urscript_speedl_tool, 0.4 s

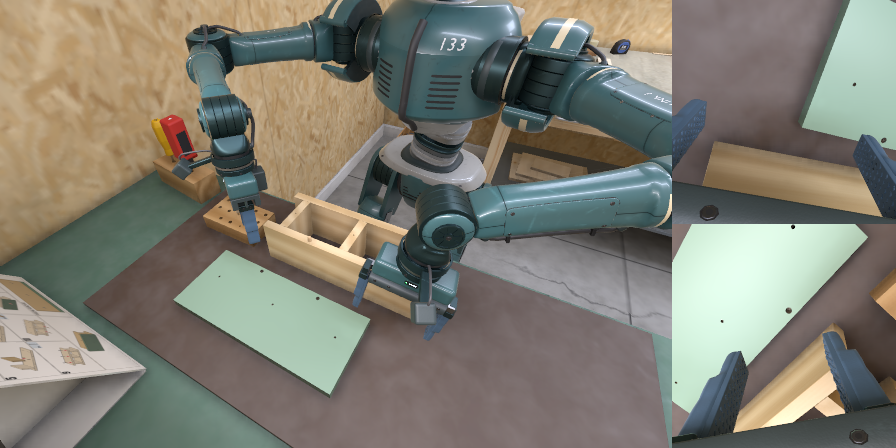R -172 431 440, 3 99 -17, -40 16 90, 57. L 82 463 270, -19 98 -3, -90 -16 40, 110. Base. Camera 1429, -1 70 72, 100 2 0

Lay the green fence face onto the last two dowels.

speedl(in_tool([0.118, 0.078, 0.067, 0.22, -0.02, -0.98]), a=5) # right
rq_move(0) # right
speedl(in_tool([-0.007, 0.155, 0.087, -0.12, 0.09, -0.07]), a=5) # left
rq_move(0) # left
set_base([0.000, 0.000, 0.000])
